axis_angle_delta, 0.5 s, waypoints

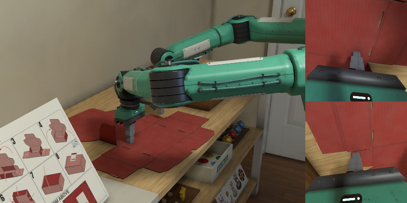R 662 -49 36, 1 0 -100, 13 99 0, 0. L 667 193 15, 0 0 -100, 15 99 0, 0. Base. Camera 20 1403 664, 40 -85 -35, -90 -43 2

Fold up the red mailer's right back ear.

right position: 1.6 -3.6 -2.5; rotation: -0.57 0.82 0.11 0.4
left position: 0.0 0.1 -1.0; rotation: -0.70 0.69 -0.18 0.1; gripper: 0.1
base: 0.0 0.0 0.0
